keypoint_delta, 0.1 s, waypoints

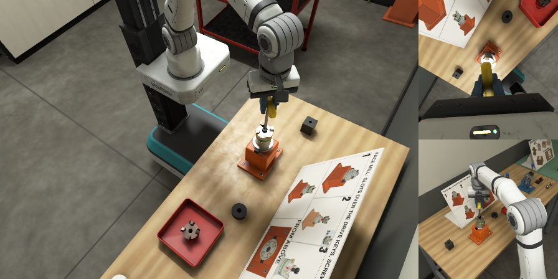R 111 581 462, 0 100 0, -99 0 -12, 17. Base. Camera 864, -7 84 54, 100 8 0

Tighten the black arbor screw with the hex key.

R500505500483501498517500502 B500500499
